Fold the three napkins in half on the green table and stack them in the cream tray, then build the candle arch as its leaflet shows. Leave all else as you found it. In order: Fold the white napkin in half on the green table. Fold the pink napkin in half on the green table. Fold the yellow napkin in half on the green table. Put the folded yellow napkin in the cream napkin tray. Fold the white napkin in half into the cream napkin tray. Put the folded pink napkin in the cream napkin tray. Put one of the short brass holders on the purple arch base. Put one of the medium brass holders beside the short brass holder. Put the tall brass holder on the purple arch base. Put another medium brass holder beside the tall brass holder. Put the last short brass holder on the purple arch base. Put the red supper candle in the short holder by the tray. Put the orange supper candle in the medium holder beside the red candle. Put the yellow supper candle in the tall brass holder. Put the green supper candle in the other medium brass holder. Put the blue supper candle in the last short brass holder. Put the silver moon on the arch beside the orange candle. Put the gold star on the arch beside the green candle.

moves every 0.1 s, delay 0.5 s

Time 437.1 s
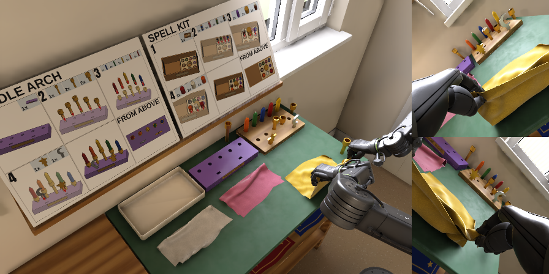C546 R645753464495600506433492574000t510541602i519543606m502542608r489538602l476540592e720674477 L608751435494600506565508425000t513453599i519452605m504452605r489458602l476456592e588673359

R490507512496502497500 L489510514497500497500
R491508512496502498500e490505498 L490511513497500497500
R492509511496502498500 L491512512497500497500
R492509510497501498500 L491511511497500497500
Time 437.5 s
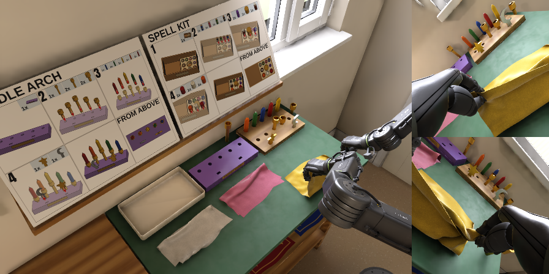C546 R640755469500600501436499577000t510541602i519543606m502543608r489538602l476540592e717675477 L602753442499600500565501424000t513453599i519452605m504452605r489458602l476456592e588675363

R493509509497501497500 L492511510497500497500e504507513
R493509509497501497500 L493512509497500497500
R494510508497501498500 L493512509497500498500
R494510508497501498500 L493513508497500498500
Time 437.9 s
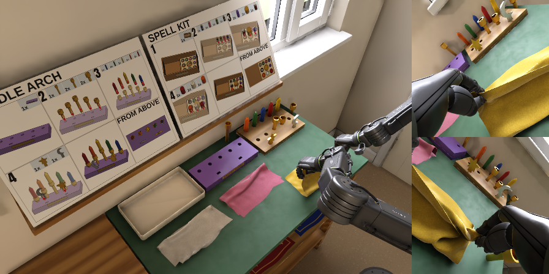C546 R637758474503600496437505578000t510541602i519543606m502543608r489538602l476540592e714677477 L598757447503600496565495424000t513453599i519452605m504452605r489458602l476456592e589678367

R495509507498501498500 L495511507498500498500
L497507504
hold
hold
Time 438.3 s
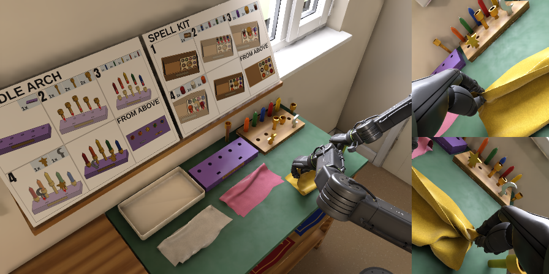C546 R635761477506599492438510578000t510541602i519543606m502543608r489538602l476540592e712679476 L596760450507599493565490424000t513453599i519452605m504452605r489458602l476456592e590680370

R501500499
hold
hold
hold
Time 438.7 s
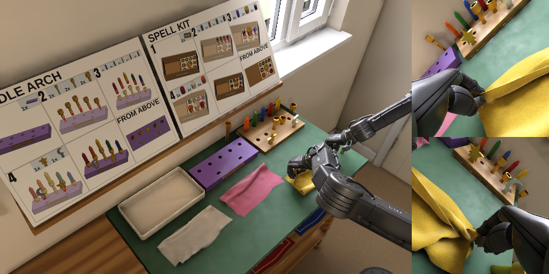C546 R633764479509599489439514578000t510541602i519543606m502543608r489538602l476540592e710681476 L594764452509599490564486425000t513453599i519452605m504452605r489458602l476456592e591683372

hold
L500499499
hold
hold
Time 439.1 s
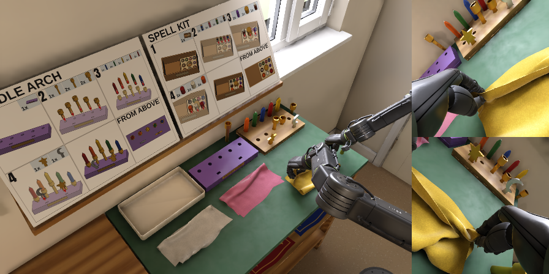C546 R633764479508599489440514578000t510541602i519543606m502543608r489538602l476540592e710681476 L594764452509599490564486425000t513453599i519452605m504452605r489458602l476456592e591683373

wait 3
R498503503498499499500 L498504502498500499500
R496506506496498497500 L496508505496500498500
R494508508495497497500 L494510507495500497500
R494508507495497497500 L495510507495500497500
R496506505497497498500 L496507505
R498504503 L498505503
R499502501500498500500
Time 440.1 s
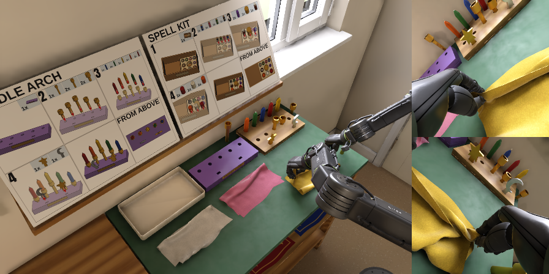C546 R632765479509599489439514578000t510541602i519543606m502543608r489538602l476540592e710682476 L593765453510599489564486425000t513453599i519452605m504452605r489458602l476456592e591683373

L499500500500500500500
hold
hold
hold
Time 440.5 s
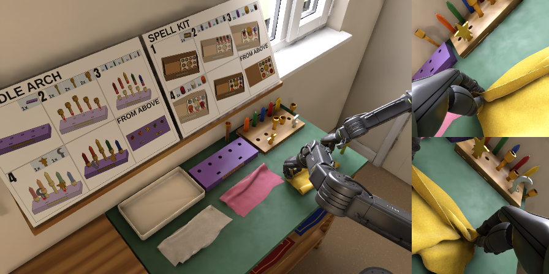C546 R630767482513598484437521575000t510541602i519543606m502543608r489538602l476540592e708685476 L591768455513598484564479426000t513453599i519452605m504452605r489458602l476456592e592687376

Rt509533476 L501499499501500500500t505477483
R501499499500500499500t507526484i497480490m502487492r500502500l500501500 Lt504485490i497517492m500508496r500498500l500498500
R501499500t504505497i498496498m501499496r500507501l500506500 L501499500t501505501i498504498m500500499r500492500l500493500
R500499501t503495502i499499499m501500497r500506501l500505500 L500499501t500516505i498499500m500499500
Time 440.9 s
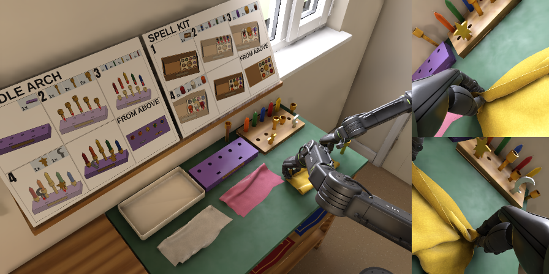C546 R630768482513598484436521574000t510541602i519543606m502543608r489538602l476540592e707686476 L591769455513598483564479426000t513453599i519452605m504452605r489458602l476456592e592688377

R499499501t503487502i499506499m500507498r500508500l500507500 L499499502t500524505i497493500m500493500r501492500l500492500
R499499501t504490503i500503499m501501498r501503500l500504500 Lt501522506i498496500m500496501r500497500l501497500
R499498501t504485502i499508499m500506498r501507500l499507500 L499498501t500516502i499493500m500493500r500493500l500493500
R499498501t501494500i500504500m500502499r500504500l500504500 L499498501t500504500i500497500m500498500r500496500l500496500
R499497502t500493499i500507500m500507500r500508500l500507500 L499497502t500505500i500493500m500493500r500492500l500492500
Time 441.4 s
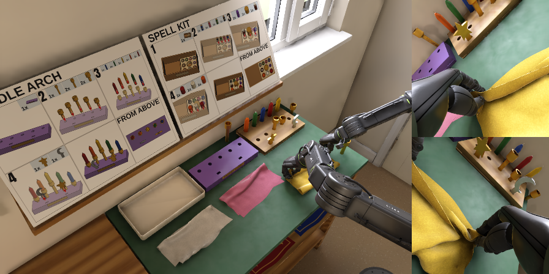C546 R630768482514598484436521574000t510541602i518544606m503544608r489540602l477542592e707686476 L591769456513598484564479426000t513454599i520452605m503452605r489456602l476454592e592688377

R499497502t499499500i500502501m500503501r500504500l501504500 L499497502t500499500i500498500m500498500r500497500l500497500
R499495501501500501500t499494500i500507501m500507501r500508500l500508500 L499495501501500500500t500505500i500494500m500494500r500493500l500493500
R499492501502500502500t499498500i500503500m500503500r500504500l501505500 L499492501502500501500t500501500i500498500m500498500r500498500l500498499e501495500
R499488501503500503500t500493500i500507500m500508500r500508500l500509500e500492499 L499489501503500502500t500505500i500495500m500495500r500495500l500495499
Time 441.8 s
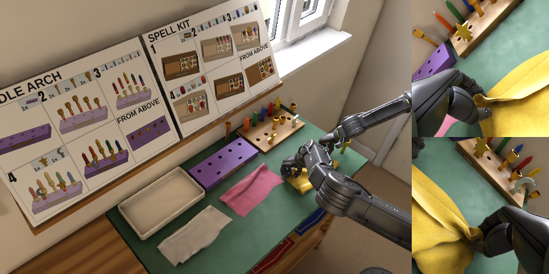C546 R630768483514598484436522574007t513529605i518549605m504549605r490548602l476549592e707686476 L590769456513598484564479426018t513477605i517447605m503446605r489448602l477446592e592688377

R499486501504500503500t500499500i500501500m500501500r500501500l500501500 L500486501504500503500t500502500i500498500m500498500r500499500l500498500
R500484500505500504500t500494500i500505500m500505500r500505500l500505500 L500483500504500504500t500505500i500496500m500496500r500496500l500495500
R501483499505500504500t500498500i500501500m500501500r500501500l500501500 L501482498504500504500t500502500i500498500m500498500r500498500l500498500
R503480497505500504500t500493500i500507500m500507500r500506500l500507500 L503480496505500504500t500506500i500495500m500495500r500494500l501495500
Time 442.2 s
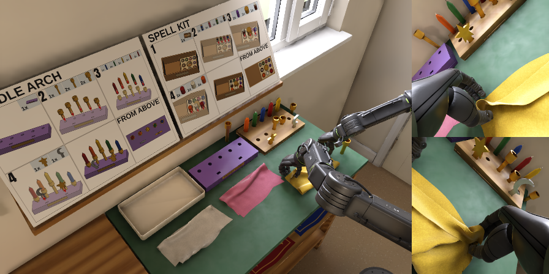C546 R629767484514598484436521574019t513523605i518555606m503555605r490555602l477556592e707686476 L590768457513598484564479426026t513480605i517441605m503441605r489441602l477439592e593688377

R505479494504500504500t500499500i500502500m500502500r500501500l500501500 L506480494505500504500t500502500i500498500m500498500r500498500l500498500
R508479490504500504500t500494500i500506500m500506500r500506500l500506500 L508480491505500504500t500507500i500494500m500494500r500494500l501497500
R511481487504500504500t500498500i500501500m500501500r500502500l500501500 L511481487504500504500t500502500i500498500m500498500r500498500l500499500
R513484485505500504500t500493500i500506500m500506500r500507500l500506500e511486500 L513483485505500504500t500507500i500493500m500493500r500494500l500496500
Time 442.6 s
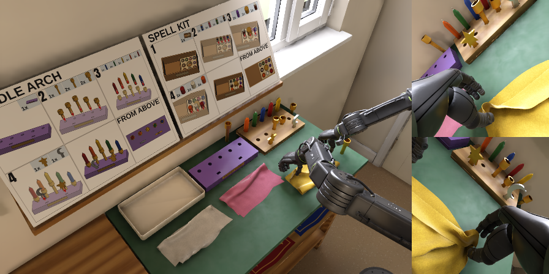C546 R628763484511599488436516575028t513519605i518560606m503560605r490561602l477562592e708683475 L589764458511599488564484425035t513484605i517437605m503437605r489437602l476434592e592685376

R514487484506500504500t500492500i500508500m500508500r500508500l500507499 L514487484505500505500r500495500l500496500e497488487
R510491488 L510491488504500504500e499491492
R506495493502500502500 L506496493502500502500
Ll500498500
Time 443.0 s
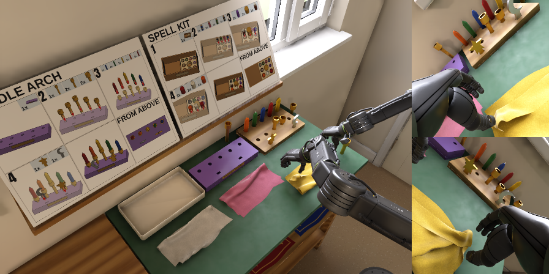C546 R630756483505600494435508575041t512513605i518566606m503566605r490567602l476569592e712677476 L591757456505600494565492424047t512490605i517431605m503431605r489431602l477430592e591679371

hold
hold
hold
R500502499503500503500t500499500l500501500 L501501499503500503500
